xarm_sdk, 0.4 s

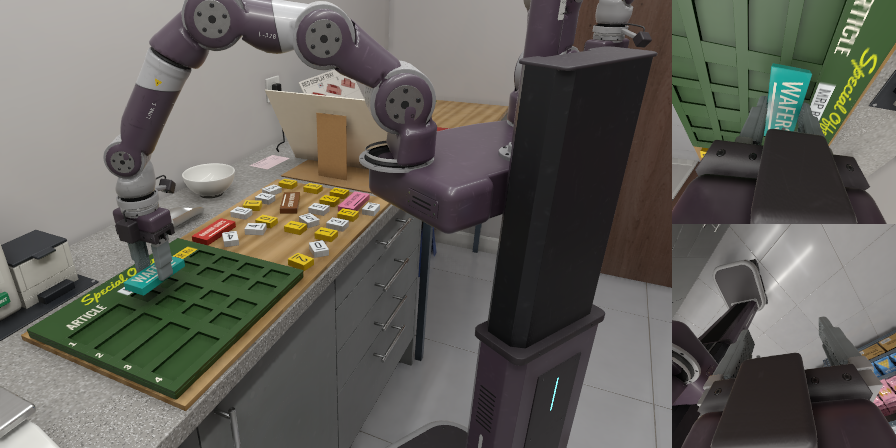R 96 -430 1223, 0 0 -100, 0 -100 0, 94. L 276 587 999, 1 -2 -100, 86 51 -1, 45. Base. Camera -610 729 1493, 76 -47 -44, -53 -85 -2
right.set_servo_cartesian([95.6, -430.2, 1223.3, -180.0, -0.2, -0.3])
right.set_gripper_position(850)
left.set_servo_cartesian([275.9, 586.6, 999.1, -179.7, 1.2, 120.8])
left.set_gripper_position(407)
base.move(0.0, 0.0, 0.0)

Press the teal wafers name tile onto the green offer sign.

right.set_servo_cartesian([95.4, -429.6, 1223.5, -180.0, -0.2, -0.3])
left.set_servo_cartesian([251.2, 681.7, 983.1, -179.9, 0.5, 120.8])
left.set_gripper_position(318)
